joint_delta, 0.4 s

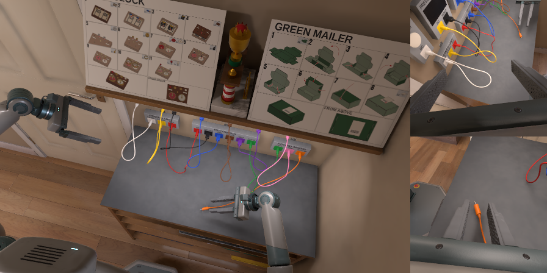R joints 13 45 -16 98 98 -84 -76, 486 -252 68, -6 80 -60, 100 8 0, 35. L joints 60 62 -42 114 102 -70 -22, 591 238 366, 28 -67 -68, -92 -38 0, 128. Torso joints 765. Base. Camera 81 -250 1285, 52 8 -85, 21 -98 4

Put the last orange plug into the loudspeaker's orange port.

R514488485491492493495500 L499500500500501501500500 B500500500
